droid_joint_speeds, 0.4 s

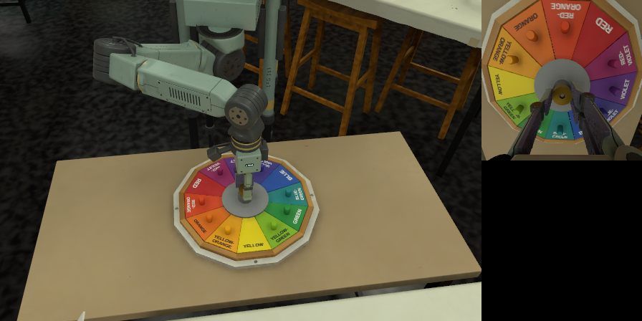R joints 43 112 -80 112 -66 90 144, 640 130 68, 0 1 -100, -95 -30 -1, 31. Torso joints 588. Base. Camera 1287 205 830, -69 -9 -72, -14 99 0

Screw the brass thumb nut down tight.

[-0.03, -0.12, 0.08, 0.01, -0.10, 0.11, -0.77, 0.61, 0.000, 0.000, 0.000, 0.000]
